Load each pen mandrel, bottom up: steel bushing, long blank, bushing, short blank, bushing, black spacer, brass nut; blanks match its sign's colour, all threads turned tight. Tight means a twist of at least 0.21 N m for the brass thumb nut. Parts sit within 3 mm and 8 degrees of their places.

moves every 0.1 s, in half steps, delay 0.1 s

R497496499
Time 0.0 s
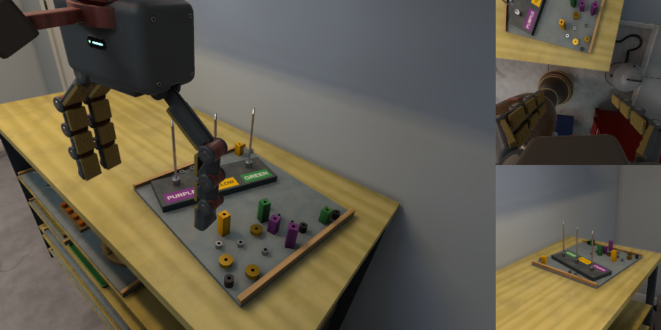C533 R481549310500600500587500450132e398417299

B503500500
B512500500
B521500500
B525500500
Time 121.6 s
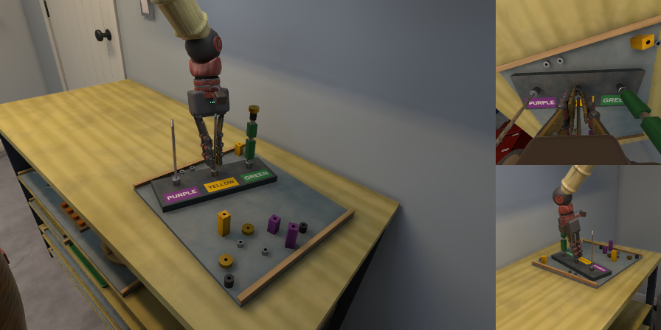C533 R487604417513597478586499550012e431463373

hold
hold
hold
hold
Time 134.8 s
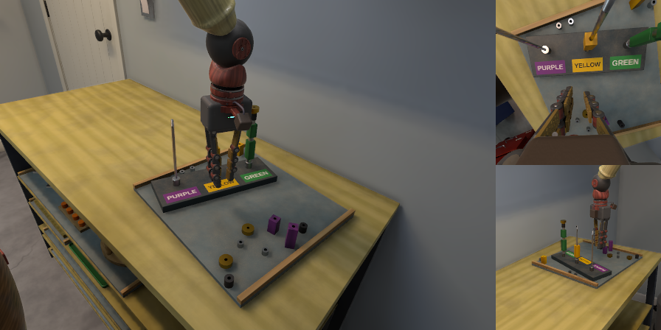C533 R495595385499600501588500547023e437448347

R544508398499512498500
R543518408499510498500
R536530421497508499500
R522542444
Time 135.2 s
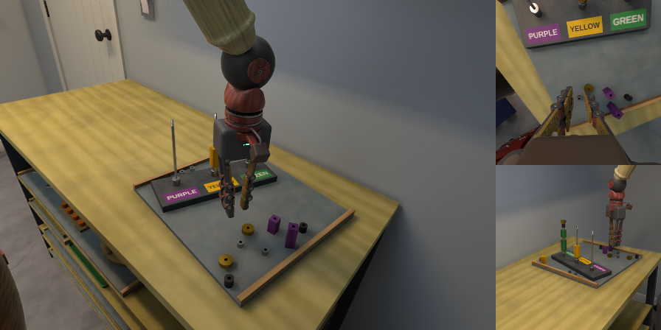C533 R504598366500600501592500540023e442448336

R510544469
R502536487499500498500
R500522496
R496510497
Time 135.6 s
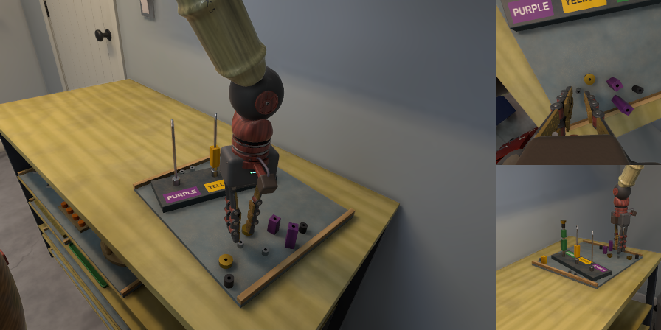C533 R507606360500600500592500539023e448454334

hold
hold
hold
R500508500499500498500
R501520502
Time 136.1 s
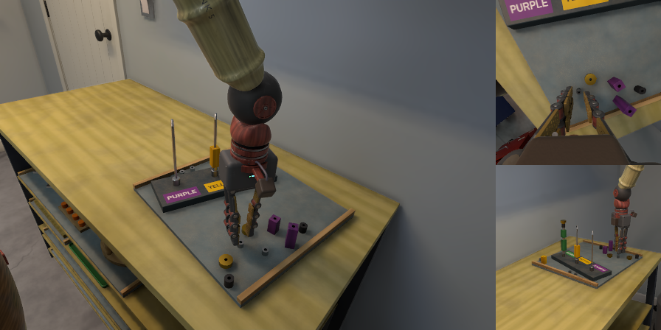C533 R507608360500600500592500539023e449455334

R498528501
R498524501501502497485
R497518499
R497510499
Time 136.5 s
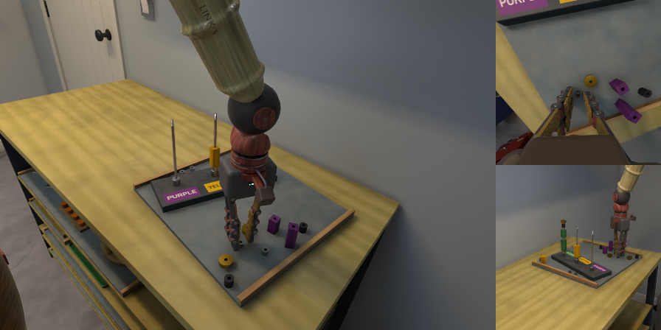C533 R507613360501600500592500538023e451459336

hold
R497500499
hold
hold
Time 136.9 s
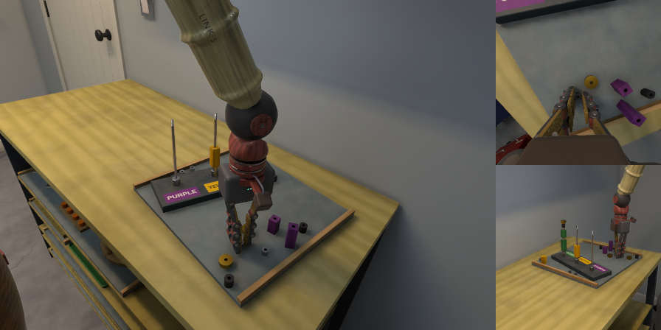C533 R507615360501600500592499538012e451460336

hold
R497498499500500500497
R497498499500500500497
R497498499500500500497
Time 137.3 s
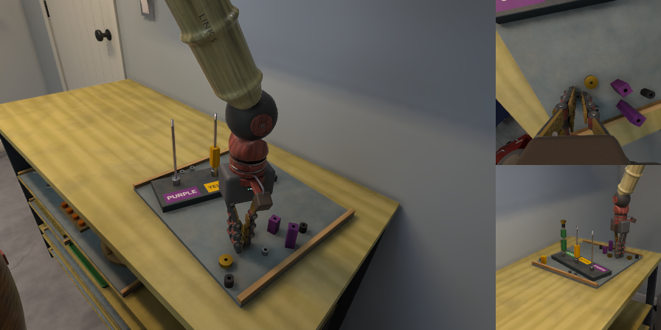C533 R507615360501600500592499538011e452460336

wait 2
R497480499
R497458499
R497426506
R491406517
R486398537500498500500
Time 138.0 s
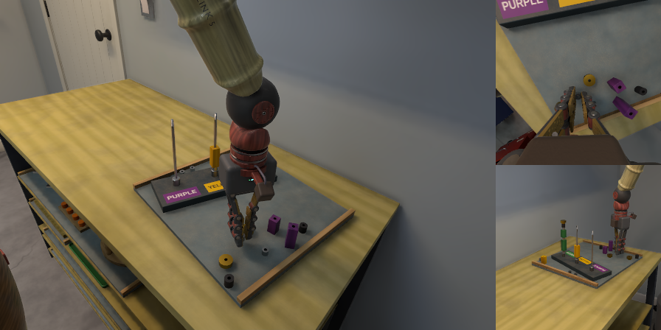C533 R507608360501600500592499538011e448455335

R483404555501496502500
R477416570499494503500
R476420580499494503500
R473424584501492502500
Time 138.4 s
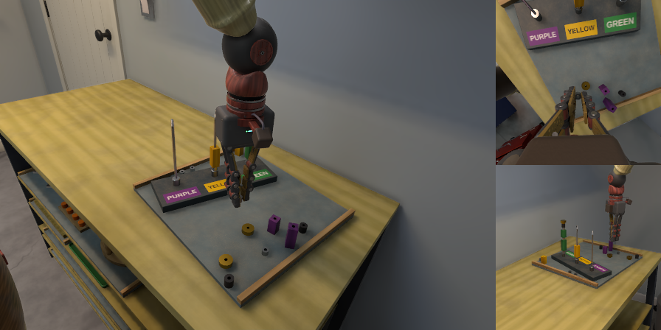C533 R504589370501600500592499540011e439445336

R472424582501492502500
R471424580501492502500
R471424580501492502500
R471432580501492502500
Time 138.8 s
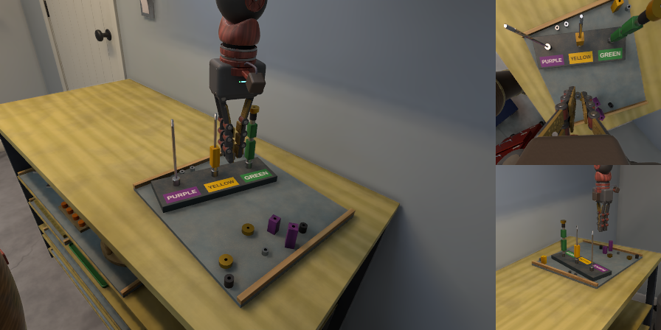C533 R499574387500600500589500545011e431439341

R470442578501492502500
R469460577
R468476575502496499500
R468492566
